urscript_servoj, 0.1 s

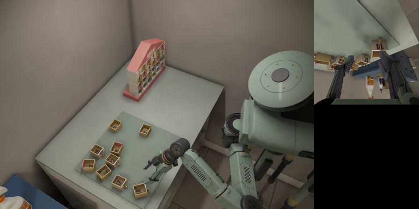R joints -106 91 68 136 -75 -84 -57, 603 268 98, 54 28 -79, -46 89 0, 64. Torso joints 555. Base. Camera 406 774 1255, 18 -62 -76, -97 -26 -1
servoj([-1.8485, 1.5806, 1.1851, 2.3704, -1.3034, -1.4708, -0.9906])
rq_move(119)
set_torso([0.555])
set_base([0.000, 0.000, 0.0000])

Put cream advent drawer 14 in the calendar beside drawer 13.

servoj([-1.9150, 1.5576, 1.1830, 2.3473, -1.2981, -1.4710, -0.9436])
set_torso([0.554])
set_base([0.000, 0.000, -0.0001])
